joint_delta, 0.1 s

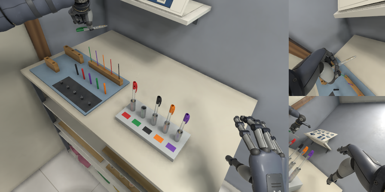R joints 11 60 -39 93 26 38 30, 542 -253 179, 68 60 -42, 31 28 91, 96, tips 15 -12 123, 21 106 124, 4 106 125, -13 107 122, -28 104 102. L joints 54 43 -44 81 21 -94 89, 652 417 195, 17 -2 -99, -37 -93 -5, 0, tips 18 -39 107, 19 -51 107, 6 -45 64, -11 -42 57, -22 -42 52. Torso joints 816. Base. Camera 214 -182 553, 58 38 -72, 61 -79 8

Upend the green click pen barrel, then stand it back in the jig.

R501500500499500500501500t500500500i500500500r500500500l500500500 L508502474533494495443501t501495497i501502498m500500501r500500500l500500500 B500500500
